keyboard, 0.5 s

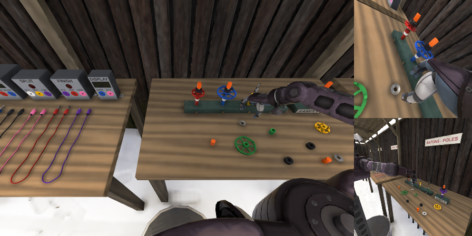R 311 471 402, 0 100 0, -58 0 81, 49, tips 12 9 105, 20 70 105, 5 70 105, -8 34 54, -18 33 48. Base. Camera 557, 0 79 62, 100 0 0

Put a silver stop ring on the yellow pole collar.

> a1 f42 s3 x1 little 0 0 2
